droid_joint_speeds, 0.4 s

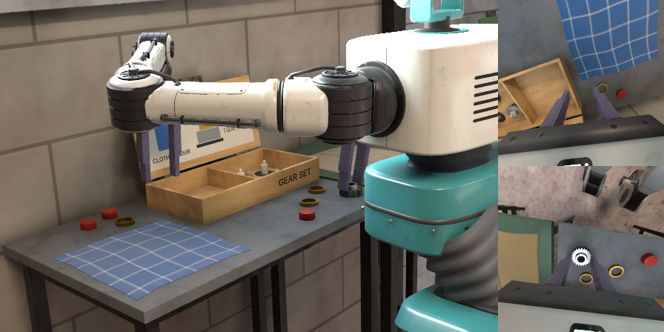R joints 92 38 -94 125 -100 84 -102, 387 -109 31, 17 3 -98, -18 98 0, 46. L joints 93 47 -83 85 88 -95 38, 543 284 103, 9 0 -100, 0 100 0, 56. Torso joints 292. Base. Camera -669 920 486, 78 -56 -27, -59 -81 -5

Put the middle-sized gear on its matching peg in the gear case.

[0.03, 0.00, 0.03, 0.00, 0.05, 0.02, -0.01, 1.00, 0.00, 0.00, 0.00, 0.00, 0.00, 0.00, 0.00, 0.56, 0.000, 0.000, 0.000, 0.000]
